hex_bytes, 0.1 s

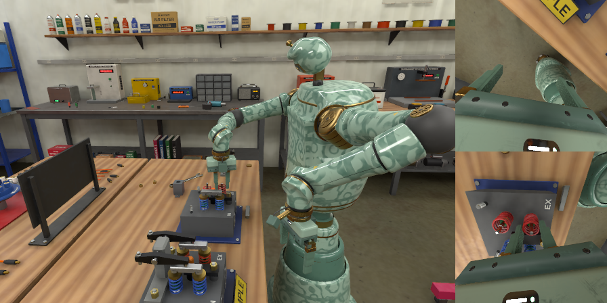R -30 511 991, 0 100 -1, 98 0 17, 32. L 176 525 611, 0 100 0, -31 -1 95, 110. Base. Camera 661, 0 35 94, 100 1 0

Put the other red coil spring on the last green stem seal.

7FF7FC81C800800800FFF800800800800800800000800800800
